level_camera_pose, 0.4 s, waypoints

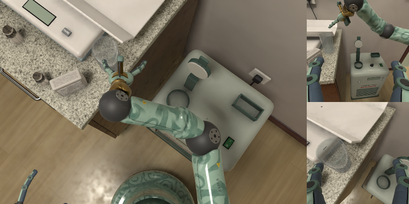R -69 732 236, 4 66 75, 100 -3 -3, 83, tips 0 -51 96, 0 50 96. L -223 682 -68, 69 23 69, 71 1 -71, 83, tips 0 50 96, 0 -49 97. Camera 1867, 1 98 18, 100 -1 0
R483683309504566575600497497083t500500500i500500500 L444671233569523569571501429083t500500500i500500500

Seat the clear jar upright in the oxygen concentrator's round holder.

R466690317505571570600500492083 L444671233569523569570501429083
